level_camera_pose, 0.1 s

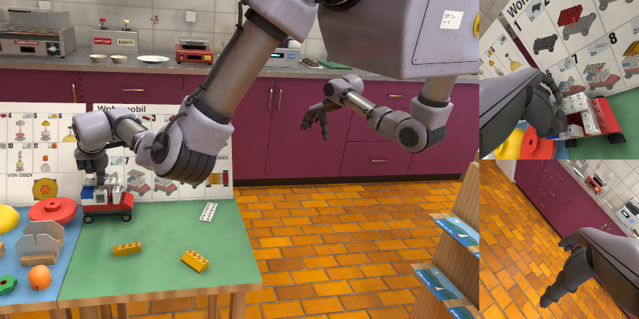R 314 448 1223, 0 100 0, -52 0 86, 96, tips 15 -12 123, 26 105 124, 5 106 125, -16 106 122, -40 102 103. L -351 499 849, 0 100 0, 44 0 -90, 8, tips 15 -28 109, 22 -58 110, 5 -45 63, -12 -43 56, -28 -40 51. Base. Camera 597, 3 43 90, 100 -7 0
R578612556500600500448500586096t500500500i500500500m500500500r500500500l500500500 L412625462500600500544500410008t500500500i500500500m500500500r500500500l500500500 B500500500

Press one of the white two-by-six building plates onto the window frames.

R579612556 L413627461501600500544499410000t503489496i499509495
